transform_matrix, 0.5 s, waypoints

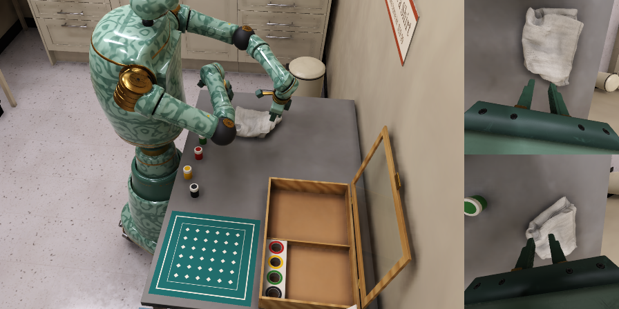R 315 73 115, 25 18 -95, 17 96 23, 28. L 501 56 117, -18 26 -95, 17 96 24, 28. Base. Camera 498 -1273 1261, -9 69 -72, 99 11 -1
right matrix: -0.954 0.170 0.248 0.315 0.217 0.959 0.180 0.073 -0.208 0.226 -0.952 0.115; gripper: 0.028
left matrix: -0.970 0.170 -0.176 0.501 0.120 0.957 0.264 0.056 0.214 0.235 -0.948 0.117; gripper: 0.028
base: 0.000 0.000 0.000

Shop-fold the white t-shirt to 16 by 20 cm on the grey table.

right matrix: -0.910 -0.327 0.254 0.317 -0.281 0.939 0.200 0.102 -0.304 0.110 -0.946 0.111
left matrix: -0.908 -0.376 -0.184 0.520 -0.381 0.925 -0.014 0.116 0.175 0.058 -0.983 0.112
